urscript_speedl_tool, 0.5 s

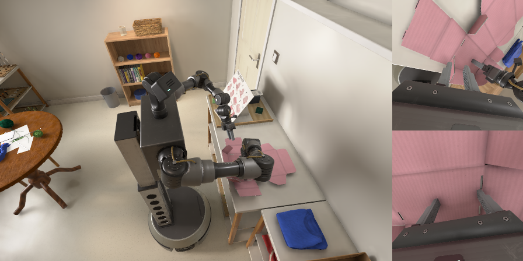R 254 1112 670, 1 100 0, 18 0 -98, 88. L 198 1012 888, 26 84 -47, 37 -54 -76, 28. Base. Camera 1127, -4 72 69, 100 5 0

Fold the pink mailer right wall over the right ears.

speedl(in_tool([0.000, 0.000, 0.000, 0.00, 0.00, 0.00]), a=5) # right
rq_move(50) # right
speedl(in_tool([0.113, 0.106, 0.054, 0.84, 0.26, -1.41]), a=5) # left
rq_move(3) # left
set_base([0.000, 0.000, 0.000])
